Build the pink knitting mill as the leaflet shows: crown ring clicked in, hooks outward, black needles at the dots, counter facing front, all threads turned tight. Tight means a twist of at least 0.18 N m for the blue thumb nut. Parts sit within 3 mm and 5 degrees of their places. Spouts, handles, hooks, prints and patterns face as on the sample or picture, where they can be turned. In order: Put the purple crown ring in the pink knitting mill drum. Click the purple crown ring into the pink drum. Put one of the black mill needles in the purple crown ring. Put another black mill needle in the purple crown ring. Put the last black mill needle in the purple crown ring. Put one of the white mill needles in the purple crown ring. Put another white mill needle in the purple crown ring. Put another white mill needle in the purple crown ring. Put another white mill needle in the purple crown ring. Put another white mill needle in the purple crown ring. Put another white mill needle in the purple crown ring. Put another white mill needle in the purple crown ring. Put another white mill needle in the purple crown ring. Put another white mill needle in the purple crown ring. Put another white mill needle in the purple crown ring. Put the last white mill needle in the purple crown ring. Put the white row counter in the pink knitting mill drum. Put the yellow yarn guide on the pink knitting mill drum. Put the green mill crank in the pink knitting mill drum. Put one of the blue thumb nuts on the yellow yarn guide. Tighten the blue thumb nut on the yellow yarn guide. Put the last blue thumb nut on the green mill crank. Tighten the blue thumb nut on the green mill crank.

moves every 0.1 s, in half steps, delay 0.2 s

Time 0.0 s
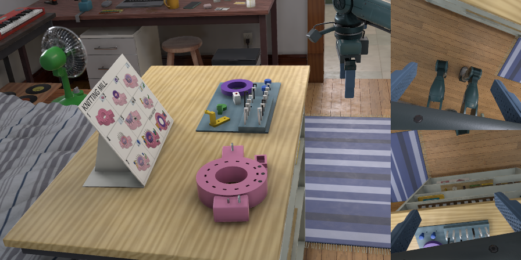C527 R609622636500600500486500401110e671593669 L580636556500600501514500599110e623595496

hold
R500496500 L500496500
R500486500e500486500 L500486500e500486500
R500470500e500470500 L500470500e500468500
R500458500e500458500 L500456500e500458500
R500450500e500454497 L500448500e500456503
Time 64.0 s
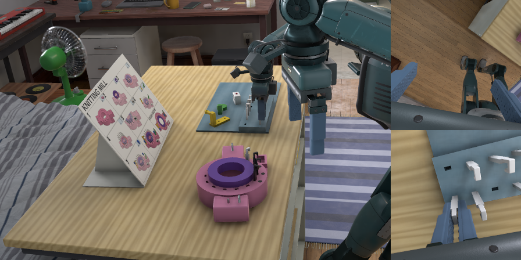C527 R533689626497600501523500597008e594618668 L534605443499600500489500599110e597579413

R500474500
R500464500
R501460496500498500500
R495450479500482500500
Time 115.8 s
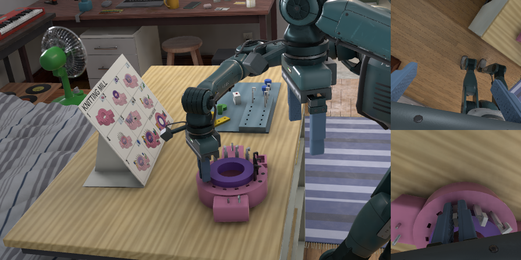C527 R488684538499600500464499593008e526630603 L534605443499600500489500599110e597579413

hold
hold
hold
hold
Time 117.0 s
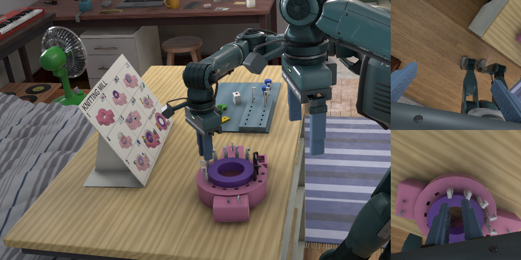C527 R491668546498600500448499585018e529622615 L534605443499600500489499599110e597579413

R545504600501438499500
R545506600501438499500
R545506600503438500500
R545506600503440500500
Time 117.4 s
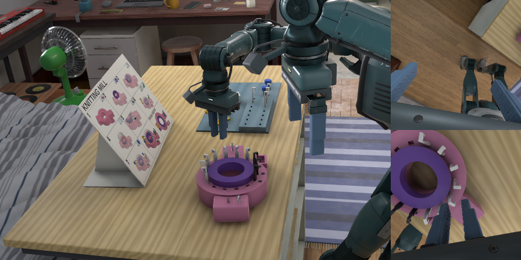C527 R500667565498600500419498559018e536623631 L534605443499600500489500599110e597579413

R543504598501440499500
R545504600501438499500
R545504600503438500500
R545504600503440500500
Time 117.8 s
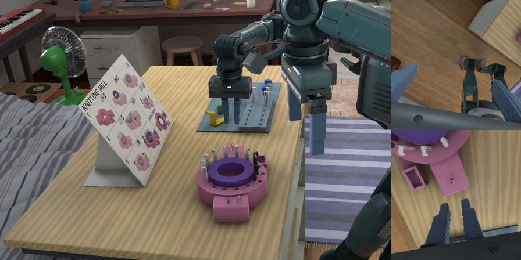C527 R511668589497600500401498512018e556623653 L534605443499600500489500599110e597579413

R543504598503440500500
R543504598503438500500
R542504597501440499500
R543504598503440497500
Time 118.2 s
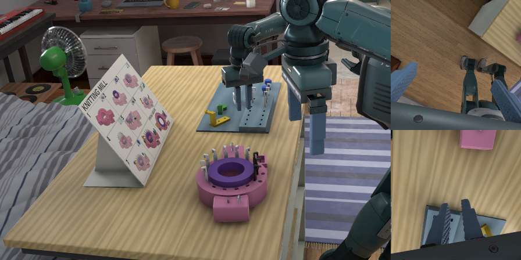C527 R519669608497600500404497472018e572621663 L534605443499600500489500599110e597579413

R543504598503438500500
R543504598503438500500
R545506600503438500500e591488504
R543510595503438500500
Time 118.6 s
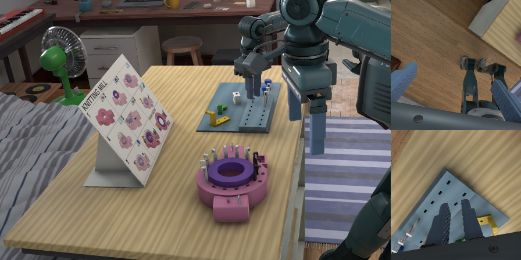C527 R528670629497600500426498433018e594618668 L534605443499600500489500599110e597579413

R539524591503442500500
R534542582503448500500
R521560551503466500500
R507566519503486500500
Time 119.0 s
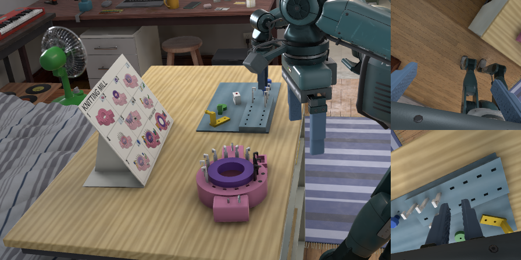C527 R538673650497600501462499407018e613615668 L534605443499600500489500599110e597579413

R499556504
R497540500500500500500
R499522499
hold
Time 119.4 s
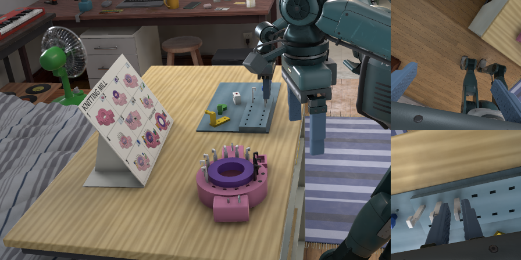C527 R541687657497600501477501403018e614614668 L534605443499600500489500599110e597579413

hold
hold
R500498500500500500489
hold
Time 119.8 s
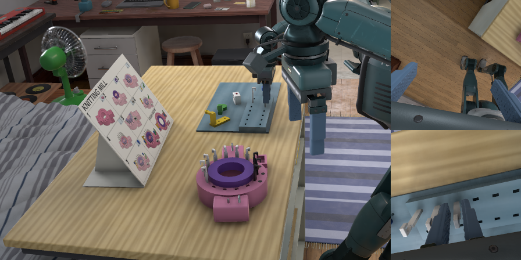C527 R540689657497600501477500403018e614614668 L534605443499600500489500599110e597579413

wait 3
R500500500500500500497
hold
hold
R500488500e506506500
R501474499e511506499
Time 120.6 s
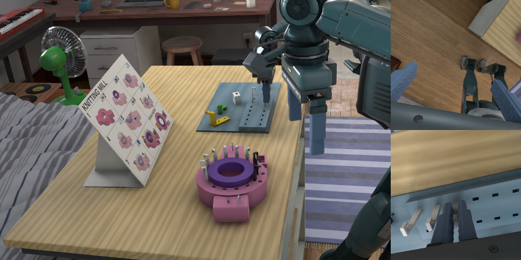C527 R540688657497600501477500403008e614614668 L534605443499600500489500599110e597579413

R501462499
R498456493500502500500
R488448468500516500500
R478444440499530499500
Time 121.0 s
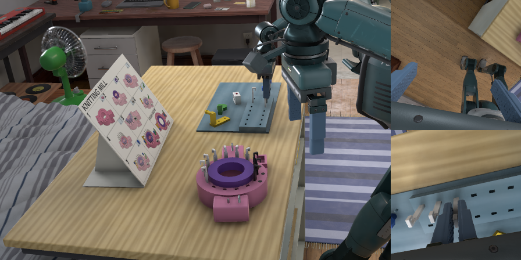C527 R541683657497600501477500403008e616615668 L534605443499600500489500599110e597579413

R469458418499540499500
R464472403499546499500
R460482394499550499500
R461486397500550500500
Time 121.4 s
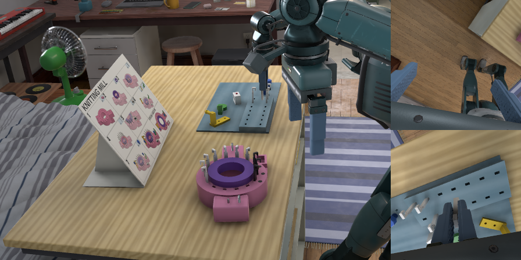C527 R536673646497600501459500409008e609615668 L534605443499600500489500599110e597579413

R459488396500550500500
R459488396499548499500
R459486396499550499500
R459486396499550501500e390506461
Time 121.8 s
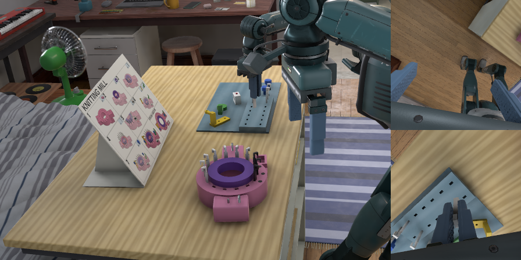C527 R528669623498600502429500430008e588619668 L534605443499600500489500599110e597579413

R459486396499550501500
R459486396500550500500
R460486394499550499500
R460486394499550501500
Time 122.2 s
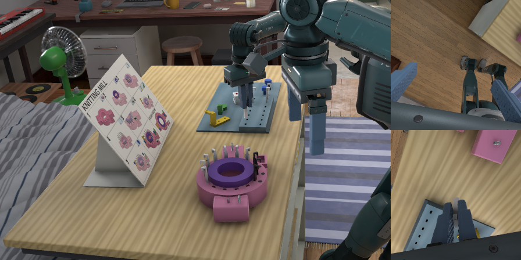C527 R518666597499600502407500464008e559621655 L534605443499600500489500599110e597579413

R460486394499550501500
R460486394500550500500
R461488397500548500500
R461488397499548501500
